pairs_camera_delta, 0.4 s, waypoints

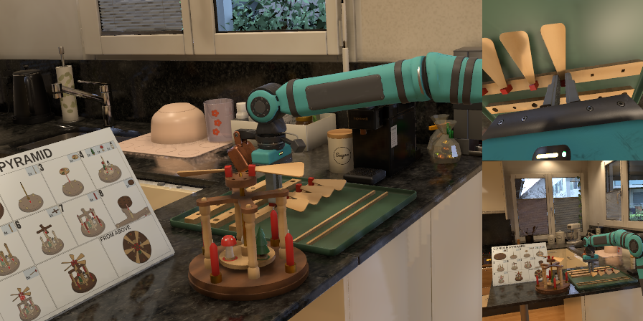R 80 85 1714, 8 97 24, -53 25 -81, 11. Camera 1469, -8 -97 -25

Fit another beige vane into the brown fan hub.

position x=-5 y=-59 z=-20 rotation rx=+0.1 ry=+1.5 rz=+0.3 grip=-2
